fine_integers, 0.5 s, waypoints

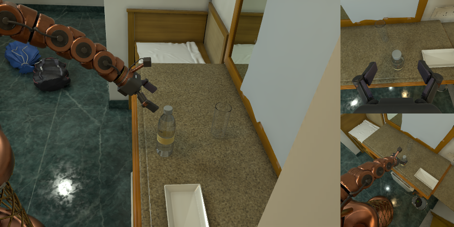R 451 579 252, 55 53 -64, 69 -72 0, 96. Camera 1000 -93 889, -46 63 -62, 77 63 7
45146,57861,25167,-24083,-9660,-11193,9596

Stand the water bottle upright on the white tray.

48444,61114,21718,-24056,-9650,-11262,5179
